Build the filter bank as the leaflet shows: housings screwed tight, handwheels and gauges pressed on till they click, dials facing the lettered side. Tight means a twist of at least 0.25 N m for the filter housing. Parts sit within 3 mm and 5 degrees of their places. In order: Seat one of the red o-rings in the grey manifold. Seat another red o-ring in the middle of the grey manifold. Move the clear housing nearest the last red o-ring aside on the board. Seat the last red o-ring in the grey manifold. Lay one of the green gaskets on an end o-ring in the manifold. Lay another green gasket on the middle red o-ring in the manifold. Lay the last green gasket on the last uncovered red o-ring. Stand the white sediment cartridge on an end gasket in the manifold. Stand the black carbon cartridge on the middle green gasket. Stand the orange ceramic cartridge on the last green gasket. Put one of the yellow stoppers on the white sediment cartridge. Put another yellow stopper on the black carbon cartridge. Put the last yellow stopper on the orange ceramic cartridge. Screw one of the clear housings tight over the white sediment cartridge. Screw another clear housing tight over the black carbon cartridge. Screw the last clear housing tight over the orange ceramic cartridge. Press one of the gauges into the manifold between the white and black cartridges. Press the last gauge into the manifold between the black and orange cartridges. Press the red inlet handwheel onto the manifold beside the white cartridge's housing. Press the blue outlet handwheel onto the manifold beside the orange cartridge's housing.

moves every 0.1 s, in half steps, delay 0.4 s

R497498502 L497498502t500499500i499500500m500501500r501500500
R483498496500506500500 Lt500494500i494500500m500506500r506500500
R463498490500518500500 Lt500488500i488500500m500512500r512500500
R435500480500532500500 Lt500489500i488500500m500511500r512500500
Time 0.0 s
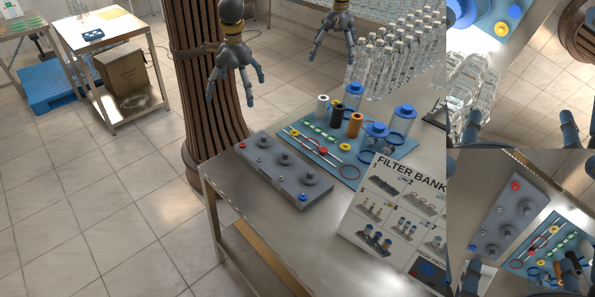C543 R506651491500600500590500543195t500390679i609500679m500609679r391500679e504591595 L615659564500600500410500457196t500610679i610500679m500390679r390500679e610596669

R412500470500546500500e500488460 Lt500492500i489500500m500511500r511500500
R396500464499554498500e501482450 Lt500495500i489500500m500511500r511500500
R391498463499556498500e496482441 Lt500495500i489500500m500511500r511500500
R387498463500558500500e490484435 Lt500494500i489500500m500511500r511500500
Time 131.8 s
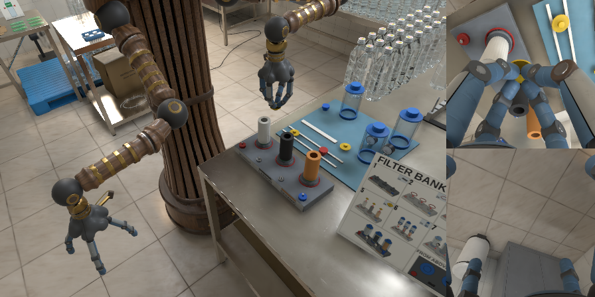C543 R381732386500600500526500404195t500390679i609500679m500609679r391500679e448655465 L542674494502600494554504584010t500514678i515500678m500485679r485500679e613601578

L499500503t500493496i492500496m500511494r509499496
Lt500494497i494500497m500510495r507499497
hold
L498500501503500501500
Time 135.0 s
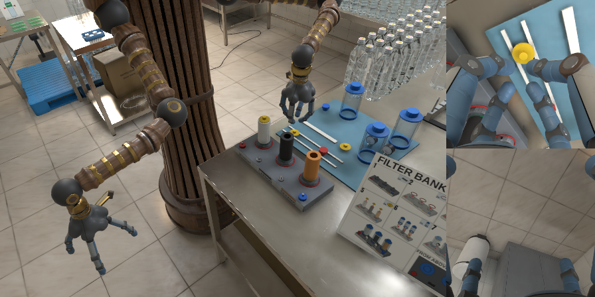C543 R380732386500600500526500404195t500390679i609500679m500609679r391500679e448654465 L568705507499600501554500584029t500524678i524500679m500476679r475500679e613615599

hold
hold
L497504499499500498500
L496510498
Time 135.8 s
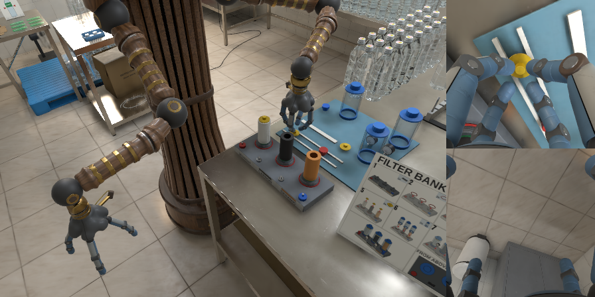C543 R381732386500600500526500404195t500390679i609500679m500609679r391500679e448655465 L569715507500600500554500584029t500524678i524500679m500476679r475500679e611621600

L498508501
L498502501
hold
hold
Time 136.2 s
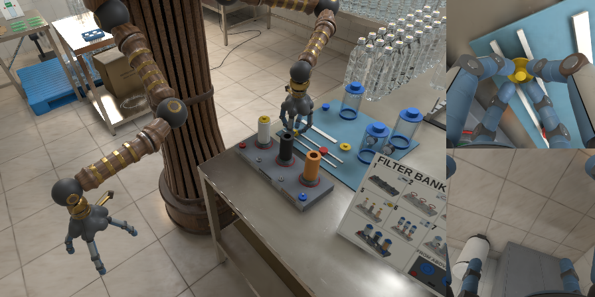C543 R381732386500600500526500404195t500390679i609500679m500609679r391500679e448655465 L569719507500600500553500585029t500524678i524500679m500476679r475500679e611623599

Lt500498500i497500500m500503500r503500500
Lt500496500i495500500m500505500r505500500
Lt500496500m500505500r506500500
Lt500496501i495500500m500506500r506500500
Lt500496501i495500500m500506500r506500500
Lt500495500i495500500m500506500r506500500
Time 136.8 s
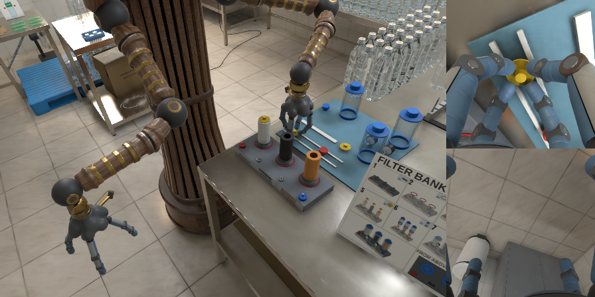C543 R381732386500600500526500404195t500390679i609500679m500609679r391500679e448655465 L569720507500600500553500585028t500524678i524500679m500476679r476500679e610624599

Lt500494499i494500499m500506499r506500499
Lt500497498i496500497m500504497r504500497
Lt500495497i492500495m500508495r508500495
Lt500492494i488500492m500512492r512500492
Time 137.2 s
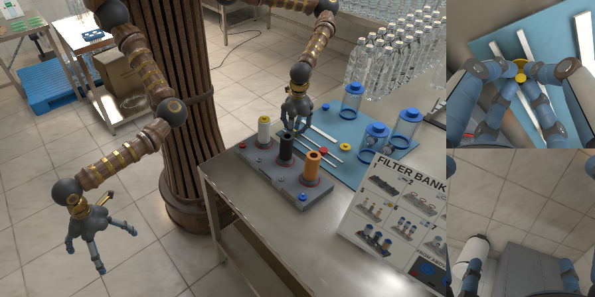C543 R381732386500600500526500404195t500390679i609500679m500609679r391500679e448655465 L569720507500600500553500585016t500518679i518500679m500483679r483500679e610624599

L498494501t500492495
L497476499
L496452498i489500494m500511494r511500494
L490426485e510462479
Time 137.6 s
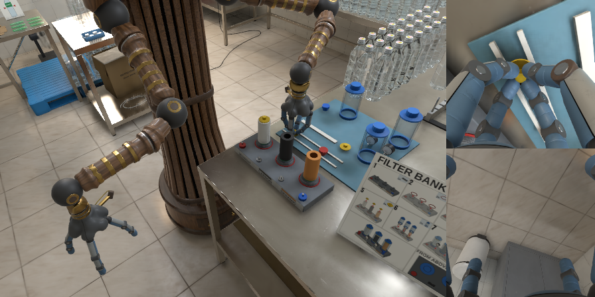C543 R381732386500600500526500404195t500390679i609500679m500609679r391500679e448655465 L569720507500600500553500585012t500516679i516500679m500485679r485500679e610624599

L485410469e511452458
L477406448
L470410431
L464416417500502500500
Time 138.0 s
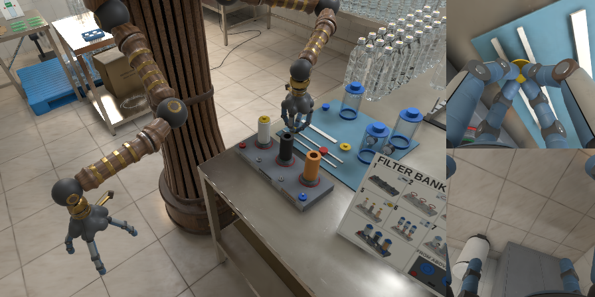C543 R381732386500600500526500404195t500390679i609500679m500609679r391500679e448655465 L569715506501600500553500585011t500516678i516500678m500486678r485500678e611622599

L461418409e490460388
L458422404e485460386
L458426404e477466389
L460442407e470474393
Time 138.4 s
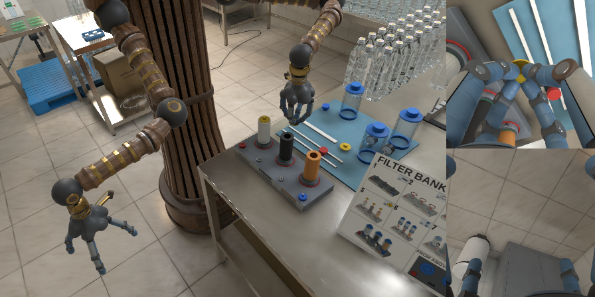C543 R380732386500600500526500404195t500390679i609500679m500609679r391500679e448655465 L565695496501600500553500585011t500516678i516500678m500486678r485500678e613612588

L464464414e468484404
L474500443
L488528477
L498524497
